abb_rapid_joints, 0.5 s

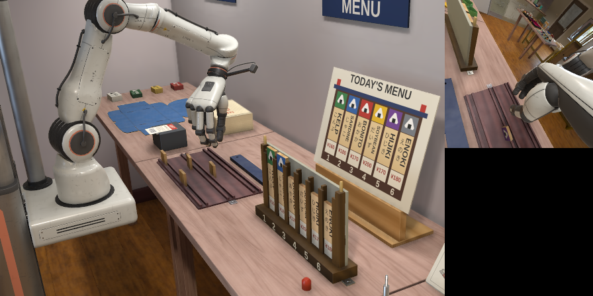R joints -12 19 100 -56 118 118, 486 6 165, 0 -2 -100, -80 -60 1, 28, tips 21 42 177, 34 91 178, 9 91 178, -14 57 94, -30 55 85. Torso joints 480. Base. Camera -73 -1465 732, 34 87 -36, 92 -39 -8
MoveAbsJ [-11.7,18.7,99.9,-55.7,118.1,118.5], vmax, fine, tool0;
g_MoveTo 27.5;
Set_thumb [21.5,41.9,176.8];
Set_index [33.9,90.9,178.4];
Set_middle [8.6,90.7,177.9];
Set_ring [-14.0,57.2,93.7];
Set_little [-30.1,55.3,84.9];
Set_torso [480.2];
Set_base [0.0,0.0,0.0];

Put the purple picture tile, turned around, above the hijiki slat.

MoveAbsJ [-11.4,27.1,92.5,-43.0,119.9,135.9], vmax, fine, tool0;
g_MoveTo 28.2;
Set_thumb [21.6,41.8,176.8];
Set_middle [8.6,91.4,177.9];
Set_ring [-14.0,57.3,93.8];
Set_little [-30.4,55.5,84.2];
Set_base [-0.2,-0.1,0.0];
